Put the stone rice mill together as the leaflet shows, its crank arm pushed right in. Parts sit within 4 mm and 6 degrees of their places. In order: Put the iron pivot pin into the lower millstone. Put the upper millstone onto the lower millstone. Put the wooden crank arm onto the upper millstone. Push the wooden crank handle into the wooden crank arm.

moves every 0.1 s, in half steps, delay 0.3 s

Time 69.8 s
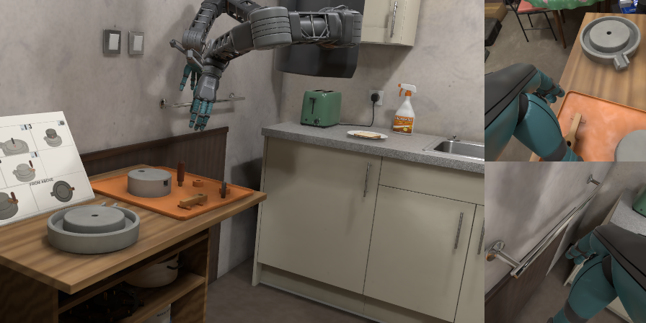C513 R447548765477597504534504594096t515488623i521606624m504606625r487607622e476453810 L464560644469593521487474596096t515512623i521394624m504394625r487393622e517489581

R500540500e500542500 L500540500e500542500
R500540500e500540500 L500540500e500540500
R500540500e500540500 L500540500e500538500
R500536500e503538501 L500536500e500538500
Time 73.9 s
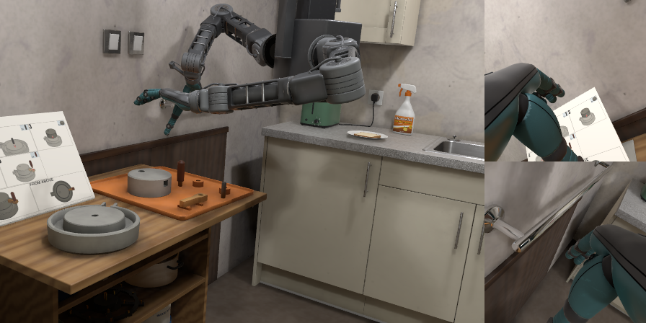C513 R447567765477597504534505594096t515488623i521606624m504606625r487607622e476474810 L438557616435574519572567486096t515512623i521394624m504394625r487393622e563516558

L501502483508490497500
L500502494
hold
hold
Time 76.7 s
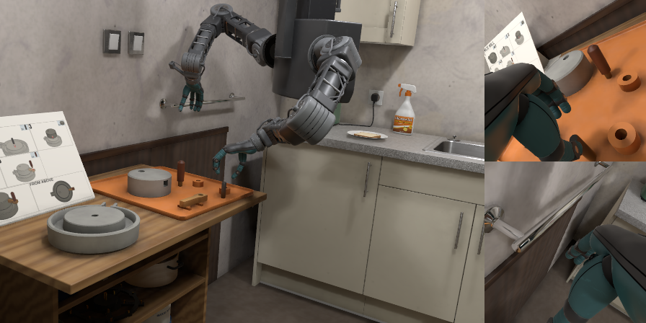C513 R447567765477597504534504594096t515488623i521606624m504606625r487607622e476474810 L494607661472596500596528499041t515481624i521425625m504425625r488424622e547545573

L497530486500502500500t500497500i500503500m500504500r500504500
L499536490t500495500i500502500m500501500
L497532497t500497500i500503500m500503500
L496526501t500495500i500503500e496506506
L496520501t500501500i500499500m500499500e493504504
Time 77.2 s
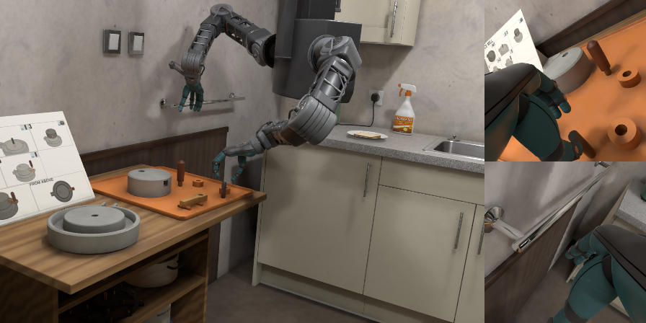C513 R447567765477597504534504594096t515488623i521606624m504606625r487607622e476474810 L494610660472596500596528499040t515481624i521426625m504425625r488425622e549545573

Li500499500m500501500
L500504500m500501500
Lt500496500i500505500m500505500r500505500
Lt500496500m500505500
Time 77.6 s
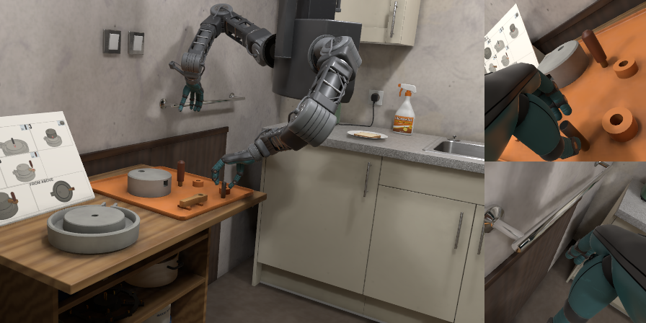C513 R447567765476597504534505594096t515488623i521606624m504606625r487607622e476474810 L493616659472596500596528498033t516476624i521429625m504428625r488428622e548546574

Lt500496500i500505500m500505500r500505500
Lt500497500i500505500m500505500r500505500
Lt500497500i500505500m500505500r500505500
Lt499497500i500505500m500505500r500505500
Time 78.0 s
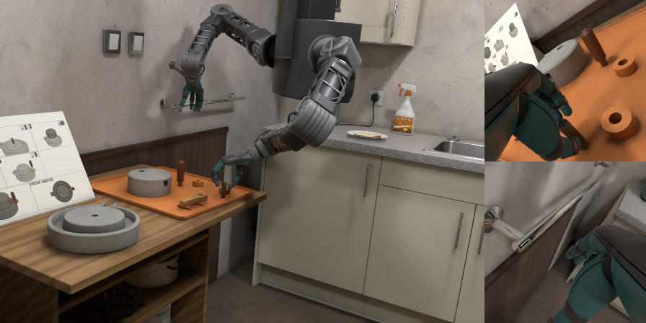C513 R447567765477597504534504594096t515488623i521606624m504606625r487607622e476474810 L493616659472596500596528498030t515476624i521431625m504431625r488431622e548546574

Lt499497500i500505500m500505500r500505500
Lt500496500i500505500m500505500r500505500
Lt500496500i500505500m500505500r500505500
Lt500496500i500505500m500505500r500505500
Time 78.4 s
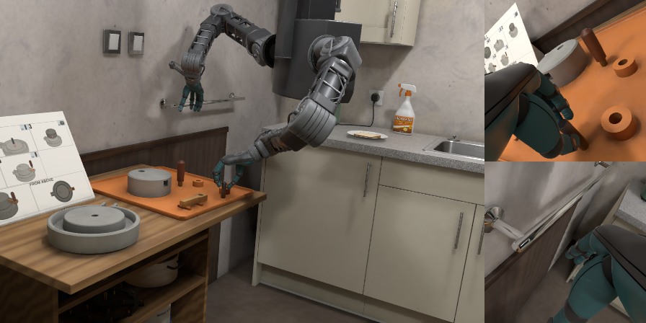C513 R447567765477597504534504594096t515488623i521606624m504606625r487607622e476474810 L493616659472596500596528498019t515472624i521438625m504438625r488438622e548546574

Lt500501500m500501500r500505500
Lt501494498i500503498m500501498
Lt501486496i500506497m500503498
Li500505498
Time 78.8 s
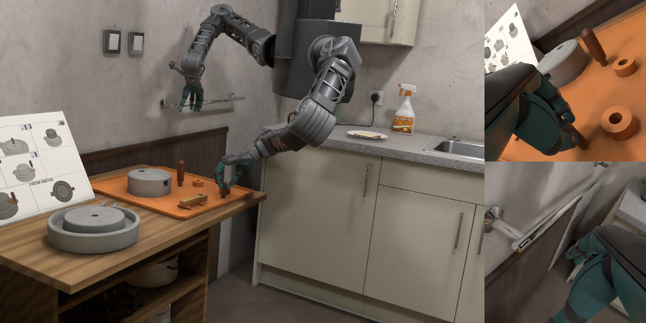C513 R447567765477597504534504594096t515488623i521606624m504606625r487607622e476474810 L493616659472596500596528498011t515469625i521443626m504443626r488445622e548546574

Lt501489497
Li499506498m500505498r500501500
hold
hold
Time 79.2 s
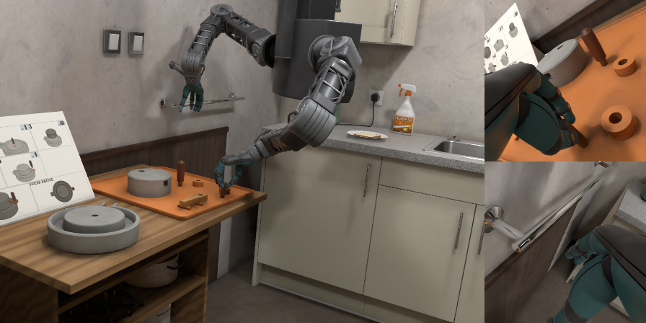C513 R447567765477597504534504594096t515488623i521606624m504606625r487607622e476474810 L493617659472596500596528498008t515466624i522444625m504443625r488448622e548546574

L496468495
L489440485500498500500
L467442458500494500500e506454468
L446460434500492500500t500489497i499507498e511444465
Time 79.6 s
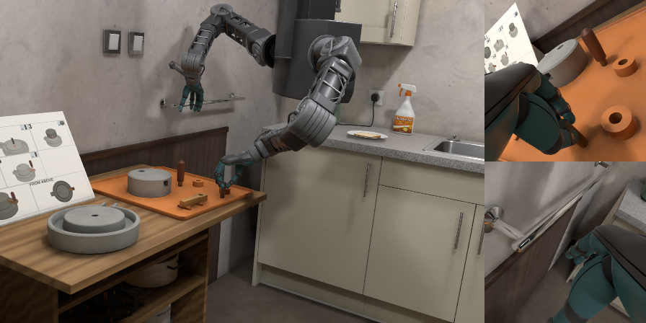C513 R447567765477597504534504594096t515488623i521606624m504606625r487607622e476474810 L493616659472596500596528498008t515466624i521444625m503443625r488449622e548546574

L435474419500492500500t500487496i499508497m501505498e518446466
L433484415499490498500t500486495e518452473
L433488415499490498500t501485495i499509497m501506498e516458478
L431486415500490500500m501506497e513462483
